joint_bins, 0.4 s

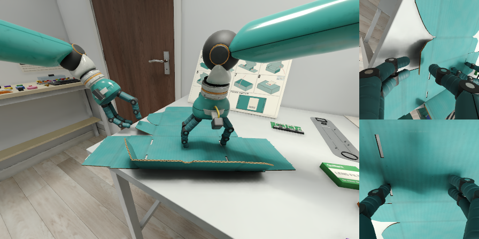R joints 81 41 -80 88 75 -73 -22, 511 -96 20, 15 2 -99, 3 100 2, 94, tips 0 -56 146, 12 55 147, -12 56 147. L joints 80 36 -77 36 128 -72 92, 605 136 50, -4 -58 -81, -5 -81 58, 30, tips 0 24 146, 12 -23 147, -12 -22 147. Torso joints 485. Base. Head -3 27. Camera 198 -5 251, 89 -5 -45, -5 -100 0

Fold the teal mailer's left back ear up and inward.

128 128 128 128 128 128 128 193 128 127 128 128 130 127 128 128 128 127 127 128 127 128 128 127 61 128 128 128 128 128 128 128 128 128 128 128 128 128 128 128
